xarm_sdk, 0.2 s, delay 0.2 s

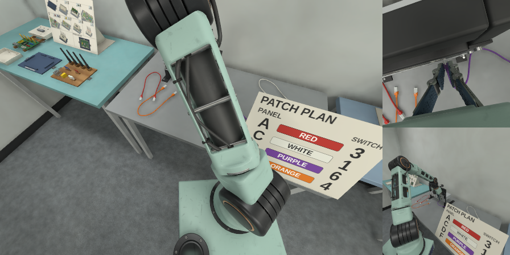R 605 28 112, 28 -17 -95, -46 -89 2, 12. Base. Camera -11 131 642, 53 -3 -85, -6 -100 0
arm.set_servo_cartesian([605.2, 27.5, 111.7, 178.9, -18.9, -27.2])
arm.set_gripper_position(74)
base.move(0.0, 0.0, 0.0)

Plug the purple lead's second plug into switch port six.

arm.set_servo_cartesian([603.1, 27.7, 111.7, 178.9, -19.0, -27.2])
arm.set_gripper_position(186)
base.move(-0.1, 0.2, 0.0)
